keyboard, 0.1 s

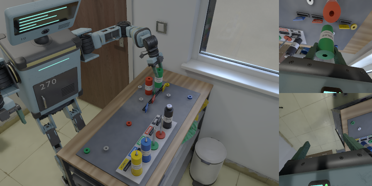R -505 667 577, 7 100 -6, 59 1 81, 110. L 127 819 1183, 30 93 -22, 58 0 81, 50. Base. Camera 1025, 0 64 77, 100 0 0

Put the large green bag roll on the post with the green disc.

L> a2 r7 s22 q1 x10
